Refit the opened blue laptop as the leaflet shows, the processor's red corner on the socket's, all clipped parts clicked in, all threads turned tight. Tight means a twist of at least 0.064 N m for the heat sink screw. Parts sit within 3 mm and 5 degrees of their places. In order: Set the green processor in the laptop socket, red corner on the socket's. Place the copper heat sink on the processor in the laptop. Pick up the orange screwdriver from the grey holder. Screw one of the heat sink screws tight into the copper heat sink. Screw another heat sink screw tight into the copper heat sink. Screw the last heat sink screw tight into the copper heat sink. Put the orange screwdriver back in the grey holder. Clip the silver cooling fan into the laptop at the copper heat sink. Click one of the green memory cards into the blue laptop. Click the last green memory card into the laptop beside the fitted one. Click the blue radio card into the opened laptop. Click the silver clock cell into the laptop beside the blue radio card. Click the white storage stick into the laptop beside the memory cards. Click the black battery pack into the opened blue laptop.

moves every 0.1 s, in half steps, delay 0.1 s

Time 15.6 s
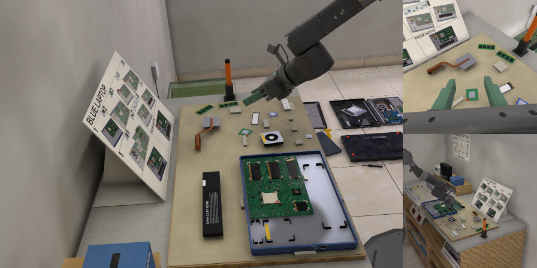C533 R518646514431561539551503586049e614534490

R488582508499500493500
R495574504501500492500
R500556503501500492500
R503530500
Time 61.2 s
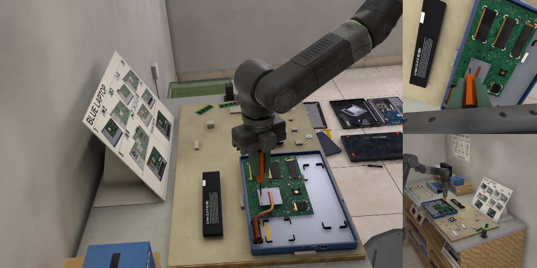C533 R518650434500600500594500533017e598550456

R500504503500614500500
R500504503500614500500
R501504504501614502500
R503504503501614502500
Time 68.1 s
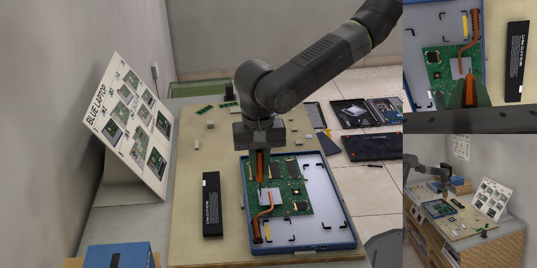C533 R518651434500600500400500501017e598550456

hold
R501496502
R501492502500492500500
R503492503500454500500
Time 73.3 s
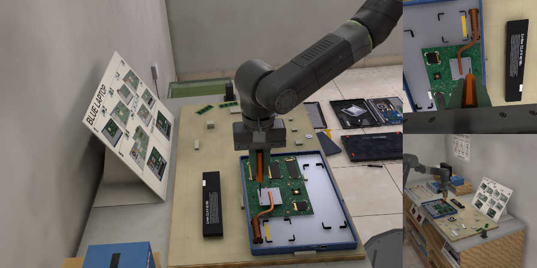C533 R518651434500600500400500502017e598550456

hold
R503498503
R504492502500494500500
R503490500500454500500
R503494500500412500500
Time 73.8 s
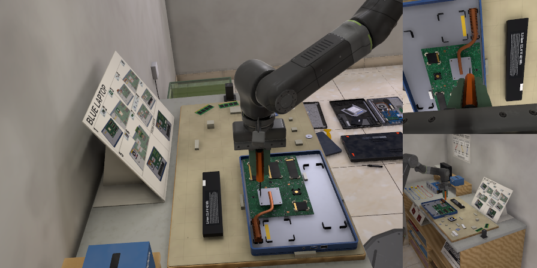C533 R518650434500600500400500500017e598550456

R501498502500392500500
R501498502500388500500
R501498502500388500500
R503498500500390500500
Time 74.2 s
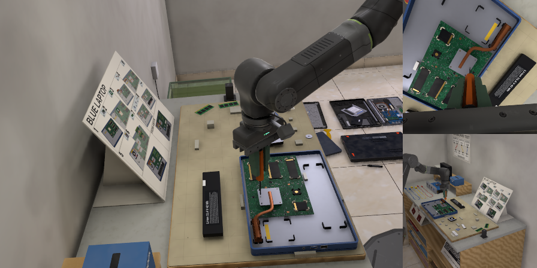C533 R518650434500600500427500432017e598550456

R504498502500390500500
R504498502500388500500
R501498502500388500500
R501498502500388500500
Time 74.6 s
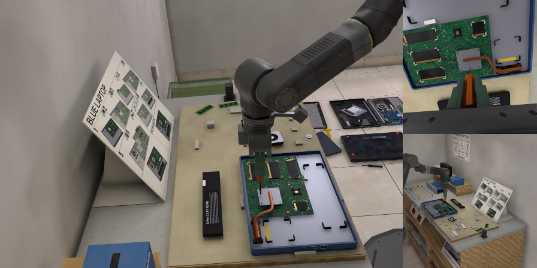C533 R518650434500600500504500400017e598550456

R501498502500388500500
R503498500500388500500
R503498500500388500500
R503498500500388500500
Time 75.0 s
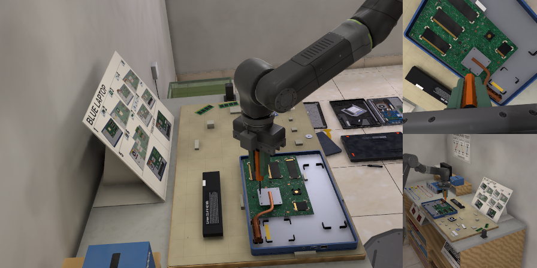C533 R518650434500600500578500437017e598550456

R503498500500388500500
R501498502500388500500
R501498502500390500500
R504498502498390501500
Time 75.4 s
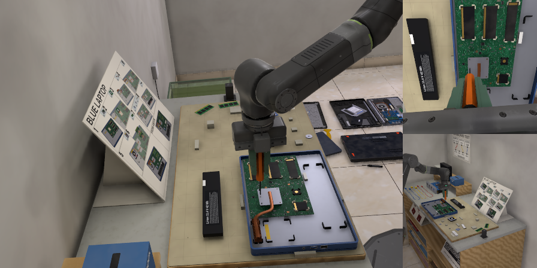C533 R518650434500600500598500518017e598550456

R504498502498388501500
R503496500500388500500
R503498500500388500500
R503500500500396500500
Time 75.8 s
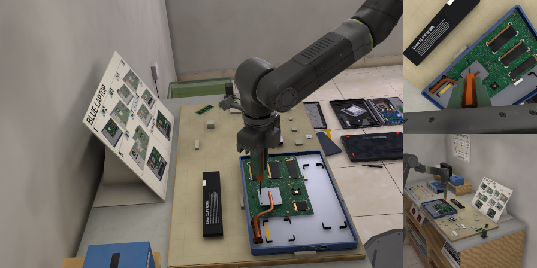C533 R518650434500600500551500586017e598550456

R501504502500436500500
R501508502500486500500
R501506502500544500500
R501504502500590500500
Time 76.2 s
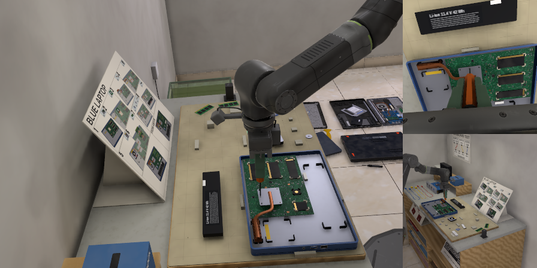C533 R518651434500600500506500600017e598551456

R501504502500610500500
R501504502500614500500
R501504502501614502500
R501502502501614502500
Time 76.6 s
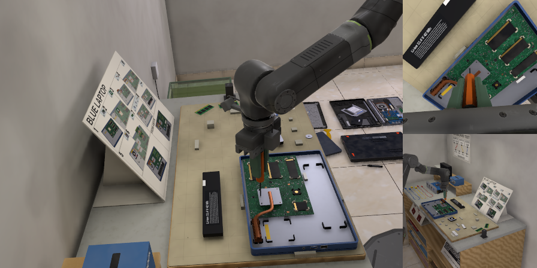C533 R518651434500600499572500569017e597551456

R503504503500614500500
R503504503500614500500
R503504503500614500500
R501504502502614499500
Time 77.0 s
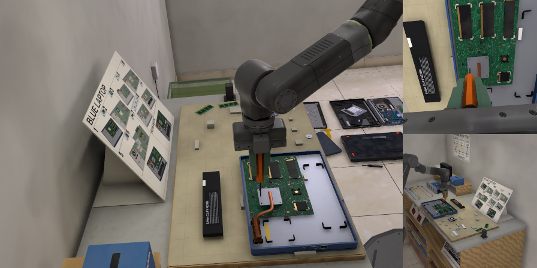C533 R518651434500600499600500491017e598550456

R503504503502614499500
R503502503503614500500
R503504503501614502500
R503504503500614500500
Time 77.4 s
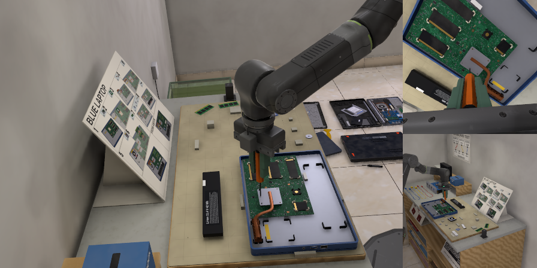C533 R518651434500600500558500419017e598550456

R503504503500614500500
R503504503502614499500
R503504503502614499500
R503504503500614500500
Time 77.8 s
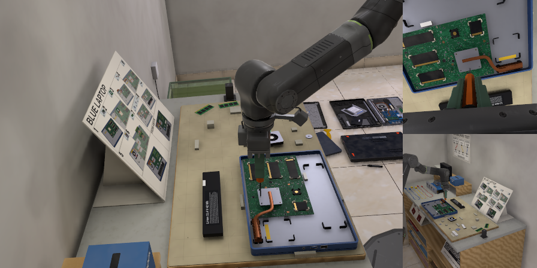C533 R518651434500600500477500403017e598550456

R503504503500614500500
R501504502502614499500
R501504502502614499500
R503504503501606502500
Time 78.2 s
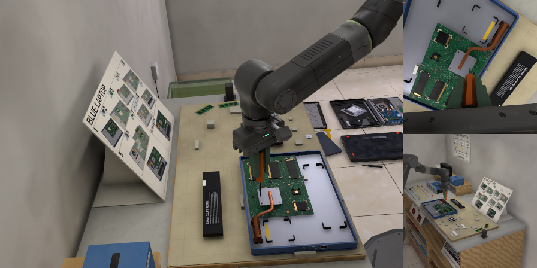C533 R518651434500600500411500454017e597551456

R504504502501566502500
R503504503500524500500
hold
hold
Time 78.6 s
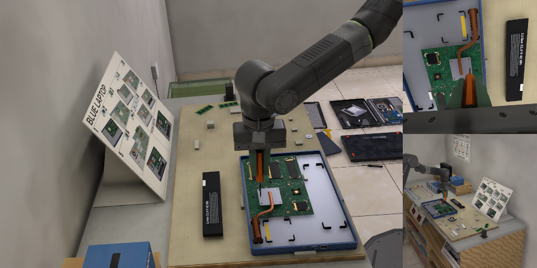C533 R518651434500600500400500502017e598550456

R501496502
R501492502503494500500
R503492500501454502500
R504494502500410500500
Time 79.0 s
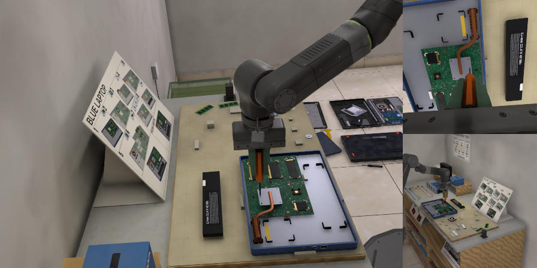C533 R517650434500600500400500501017e598551456

R504496502500392500500
R501498502500390500500
R503498500499388498500
R503498500499388498500
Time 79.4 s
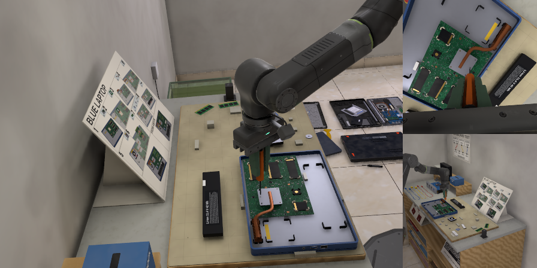C533 R518650434500600500427500432017e598550456

R501498502500388500500
R503498503500388500500
R503498500500390500500
R503498500500390500500
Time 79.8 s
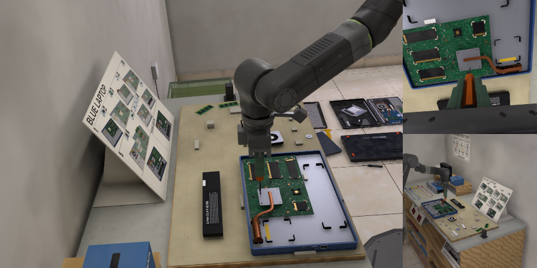C533 R518650434500600500504500400017e598550456

R503498500500388500500
R501498502500388500500
R501498502498388501500
R503498500498388501500
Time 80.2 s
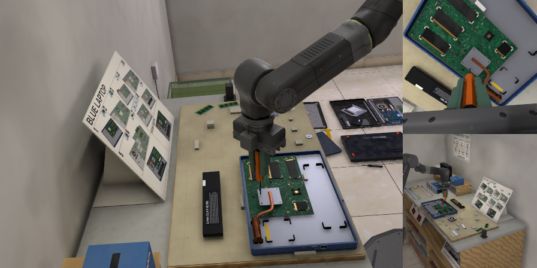C533 R518650434500600500578500437017e598550456

R504498502500388500500
R503498500500388500500
R501498502500388500500
R501498502500388500500
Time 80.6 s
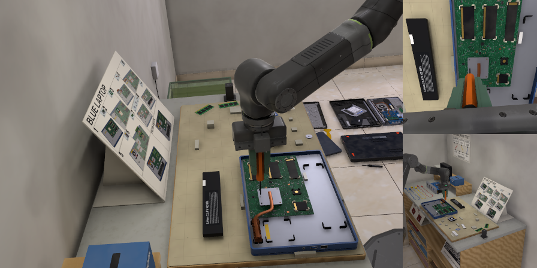C533 R518650434500600500598500518017e598550456

R503498500500388500500
R503498500498390501500
R504498502498390501500
R503498503500396500500
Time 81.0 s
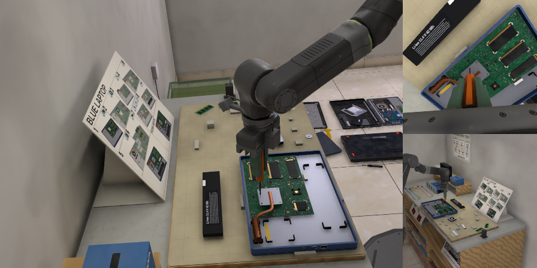C533 R518650434500600500551500586017e598550456

R503504500500434500500
R503508500500484500500
R501506502500542500500
R501504502500586500500
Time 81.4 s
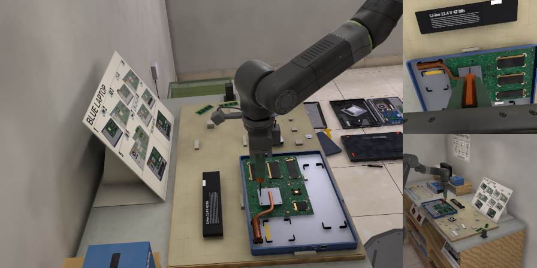C533 R518651434500600500505500600017e598550456

R501504502500604500500
R501504502501608502500
R501504502501608502500
R501504502500608500500
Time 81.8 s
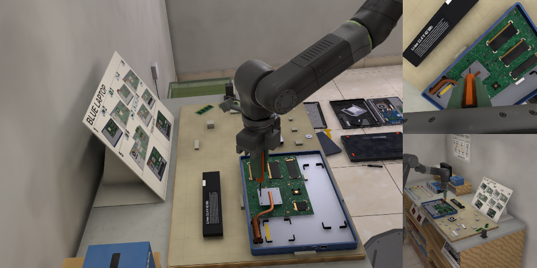C533 R518651434500600500569500572017e598551456

R501504502500610500500
R503504503500610500500
R503504503500608500500
R503504503500608500500
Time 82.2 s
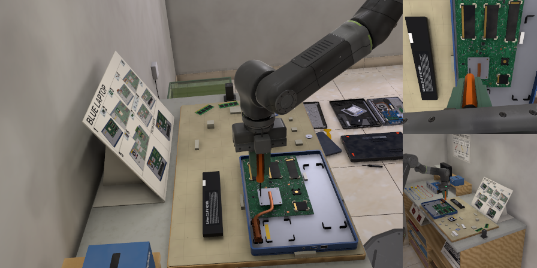C533 R518651434500600499600500499017e598550456

R503504503502608499500
R503504503502600499500
R503504503502564499500
hold
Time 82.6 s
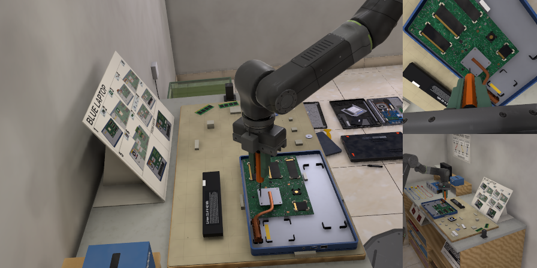C533 R518651434500600499570500428017e598550456

hold
hold
R503504503503520500500
R503506503503538500500
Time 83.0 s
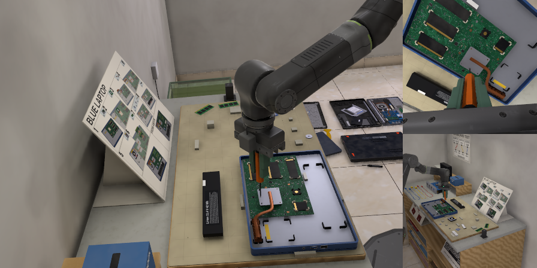C533 R518651434500600499562499422017e598550456

R503506503500542500500
R503506503500544500500
R503506503502544499500
R503506503502544499500
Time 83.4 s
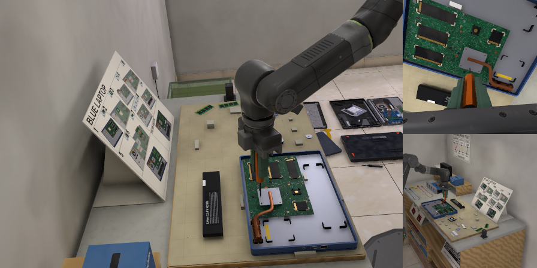C533 R518651434500600499537500407017e598550456

R503506503500544500500
R503506503500544500500
R503506503502544499500
R503506503502544499500
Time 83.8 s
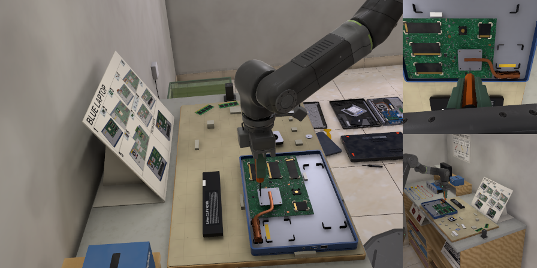C533 R518651434500600499505499400017e598550456

R503506503500544500500
R504506502500544500500
R504506502502544499500
R503506500502544499500
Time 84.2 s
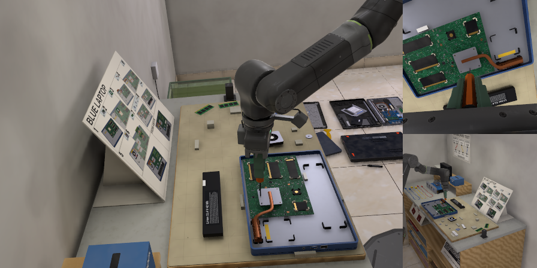C533 R518651434500600499473499404017e598550456

R503506503500544500500
R503506503500544500500
R503506503500546500500
R501506502500544500500
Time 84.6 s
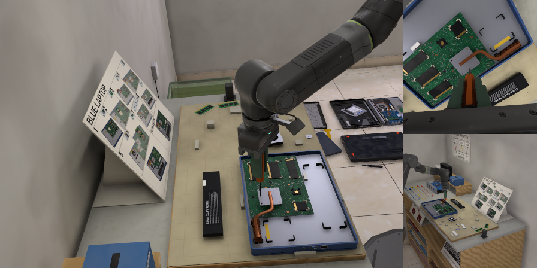C533 R518651434500600500444500417017e598550456

R503506500500544500500
R503506500500544500500
R504506502500544500500
R503506503500544500500
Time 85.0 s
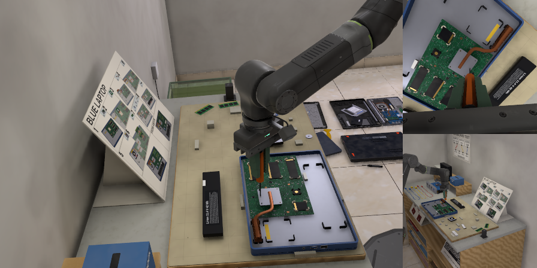C533 R518651434500600500421500439017e598550456

R503506503502544499500
R501506502502544499500
R501506502500544500500
R503506503500544500500
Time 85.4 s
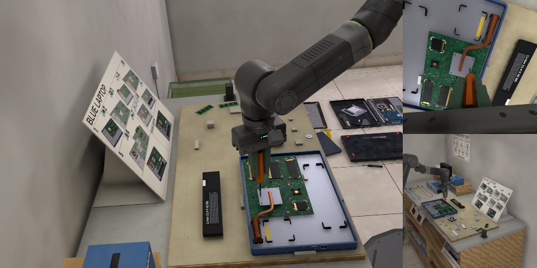C533 R518651434500600500405500468017e598551456

R504506502500544500500
R504506502500542500500
R501506502500526500500
R501506502500510500500
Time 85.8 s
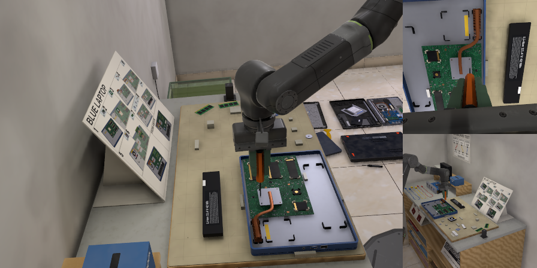C533 R518651434500600500400500499017e598550456

hold
hold
R501498502
R504488505500500500500
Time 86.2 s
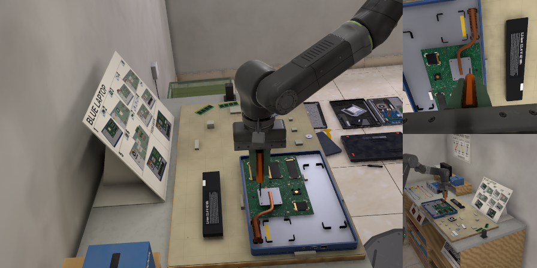C533 R518651434500600500400500503017e598551456

R507474517500494500500
R515464538498482501500
R524468572500466500500
R532476603502452499500
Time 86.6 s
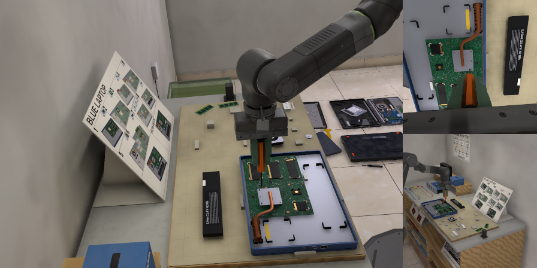C533 R519646440499600500400499493017e600547459

R536486617500446497500
R539490620500446497500
R539494623502446499500
R539494623500448500500
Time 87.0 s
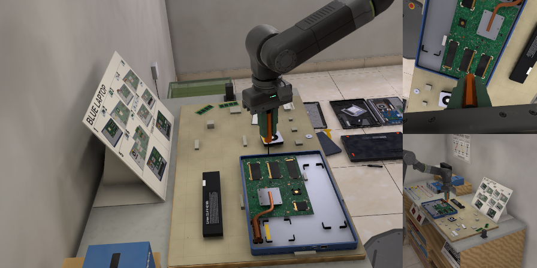C533 R527643466501600500411501454017e607540471

R539496623500450500500
R539500623500450500500
R538502621500452500500
R539502623501454502500
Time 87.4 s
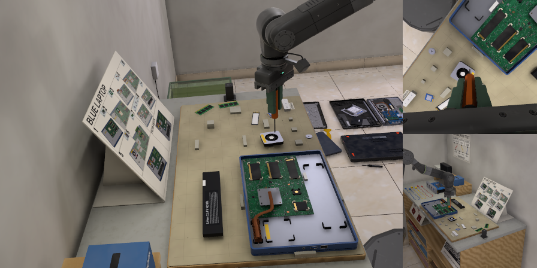C533 R535643493501600499435500424017e612536482

R539504623501456502500
R538506621501458502500
R538508621503460500500
R538510621504462502500
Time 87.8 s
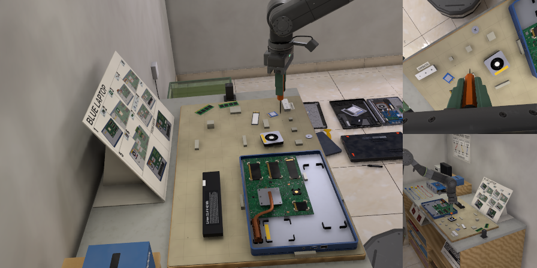C533 R543644520500600499464499407017e615534493

R535516616501466502500
R533520604501472502500
R526522584502484499500
R517520559502492499500
